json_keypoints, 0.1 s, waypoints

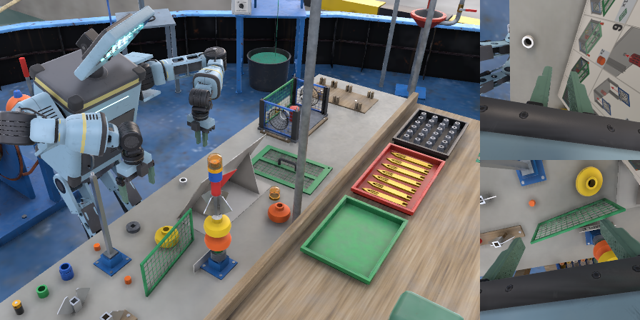R 469 -197 347, 0 1 -100, -1 100 1, 110. L 352 260 248, -1 0 -100, 100 0 -1, 24. Base. Camera 1435 -963 1300, -48 66 -58, 81 59 0
{"right": {"points": [469.1, -197.8, 466.6, 469.4, -261.7, 346.0, 468.1, -131.7, 347.2]}, "left": {"points": [353.5, 260.0, 367.7, 374.5, 259.6, 247.5, 330.4, 259.6, 247.9]}, "base": [0.0, 0.0, 0.000]}

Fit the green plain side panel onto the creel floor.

{"right": {"points": [468.4, -196.8, 467.1, 468.4, -261.7, 347.0, 468.3, -131.7, 347.1]}, "left": {"points": [353.3, 261.2, 367.1, 374.1, 260.1, 246.9, 330.0, 260.1, 247.3]}, "base": [6.0, -50.6, 0.001]}
